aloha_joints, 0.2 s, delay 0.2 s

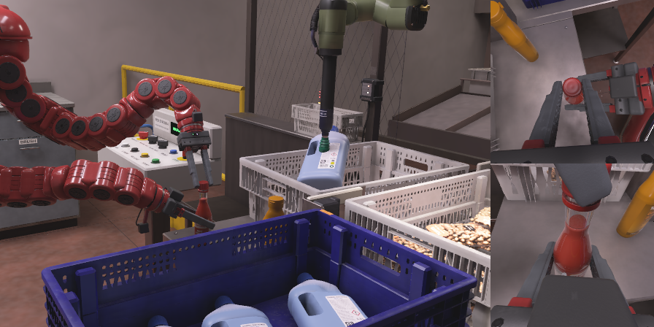R joints 12 7 -31 19 -21 -18 -43, 716 128 79, 71 49 -50, 57 -82 0, 44. L joints 48 18 -33 17 -8 -39 128, 706 125 188, 35 -46 -82, -79 -61 0, 26. Torso joints 664. Camera 1065 -1097 570, -19 95 -25, 98 20 2
[0.839, 0.319, -0.578, 0.299, -0.141, -0.673, 2.235, 0.33, 0.211, 0.116, -0.540, 0.337, -0.366, -0.322, -0.755, 0.55, 0.664]

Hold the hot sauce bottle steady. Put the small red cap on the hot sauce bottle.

[0.842, 0.319, -0.579, 0.297, -0.139, -0.671, 2.236, 0.58, 0.211, 0.116, -0.539, 0.337, -0.364, -0.320, -0.755, 0.43, 0.664]
